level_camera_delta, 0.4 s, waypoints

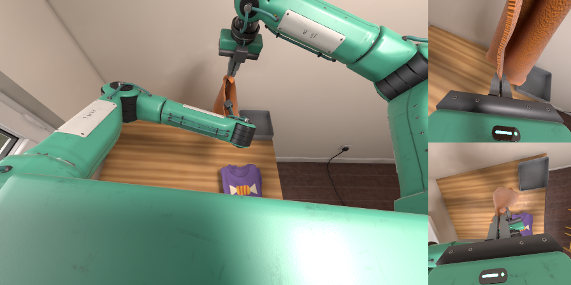R 57 357 470, -14 98 14, 99 14 1, 4. L 49 579 441, -19 64 74, 97 1 24, 3. Base. Head 6 60. Camera 855, 0 87 50, 100 0 0

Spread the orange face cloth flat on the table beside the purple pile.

R498509504501495500496 L477502505495511507501 B500500500
